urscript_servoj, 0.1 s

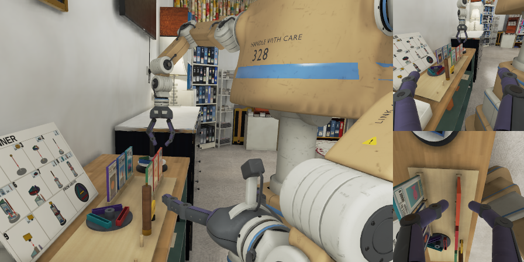R joints 32 102 -75 116 -44 -4 -44, 169 -526 970, 5 7 -100, -83 56 0, 32, tips 0 -25 146, 0 24 147. L joints 61 25 -102 38 -39 87 106, 381 135 1040, -26 -96 -7, -97 26 1, 126, tips 0 75 146, 0 -74 147. Torso joints 665. Base. Camera 632 474 1223, -53 -83 -18, -85 53 3
servoj([0.5666, 1.7868, -1.3111, 2.0232, -0.7621, -0.0679, -0.7646]) # right
rq_move(190) # right
set_thumb([0.000, -0.025, 0.146]) # right
set_index([0.000, 0.024, 0.147]) # right
servoj([1.0644, 0.4428, -1.7721, 0.6621, -0.6882, 1.5272, 1.8468]) # left
rq_move(0) # left
set_thumb([0.000, 0.075, 0.146]) # left
set_index([0.000, -0.074, 0.147]) # left
set_torso([0.665])
set_base([0.000, 0.000, 0.0000])

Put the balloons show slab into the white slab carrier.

servoj([0.5574, 1.7671, -1.3239, 2.0072, -0.7428, -0.0789, -0.7685]) # right
rq_move(201) # right
set_thumb([0.000, -0.021, 0.146]) # right
set_index([0.000, 0.019, 0.147]) # right
servoj([1.0642, 0.4408, -1.7729, 0.6599, -0.6869, 1.5281, 1.8483]) # left
set_base([0.000, 0.000, 0.0001])
